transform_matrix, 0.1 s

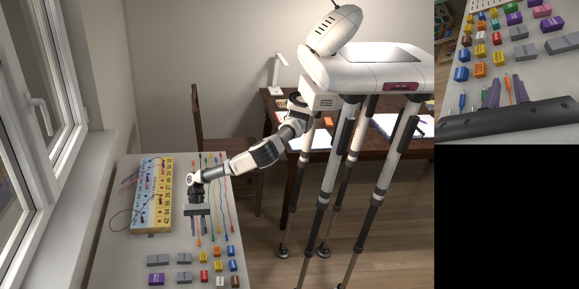R 710 322 811, -1 77 -63, 100 1 -1, 25. Base. Camera 735 1275 1907, -8 -82 -56, -100 8 2
matrix: -0.001 1.000 -0.014 0.710 0.632 0.012 0.775 0.322 0.775 -0.008 -0.632 0.811; gripper: 0.025
base: 0.000 0.000 0.000

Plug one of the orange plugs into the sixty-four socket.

matrix: 0.011 1.000 -0.005 0.709 0.621 -0.003 0.784 0.324 0.783 -0.012 -0.621 0.804
